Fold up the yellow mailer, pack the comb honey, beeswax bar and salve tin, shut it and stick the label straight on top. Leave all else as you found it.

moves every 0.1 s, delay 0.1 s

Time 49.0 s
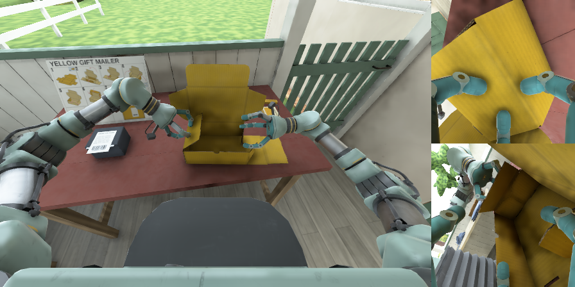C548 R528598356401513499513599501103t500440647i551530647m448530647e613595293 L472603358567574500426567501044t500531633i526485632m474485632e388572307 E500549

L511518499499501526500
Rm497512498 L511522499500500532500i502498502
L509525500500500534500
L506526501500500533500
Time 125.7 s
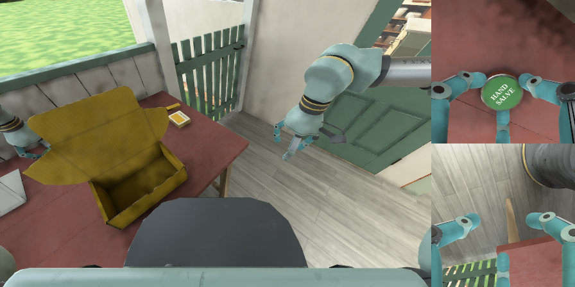C548 R558590328500600500400500494065t500459647i535520647m464520647e619523295 L326619348492599509467489594048t500530646i528484646m471483646e366551284 E500549

L516434490
L518431488502500502500
L519430488501500502500
L519430488501500502500
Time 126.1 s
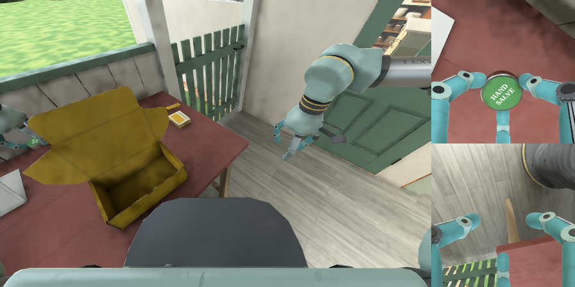C548 R558590328500600500400500494065t500459647i535520647m464520647e619523295 L330599345490599510467487594048t500530646i528484646m471483646e362542275 E500549

L519430488501500502500e499472484
L518431488501500502500
L518430488501500503500
L518430489501500503500
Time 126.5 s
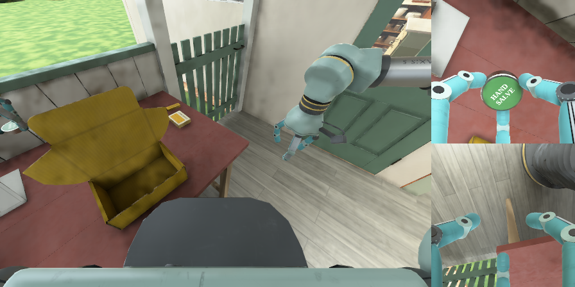C548 R558590328500600500400500494065t500459647i535520647m464520647e619523295 L336576341488598512468484593048t500530646i528484646m471483646e361534269 E500549

L519430489501500502500
L518434489501500502500i483508494
L513452492
L508473495
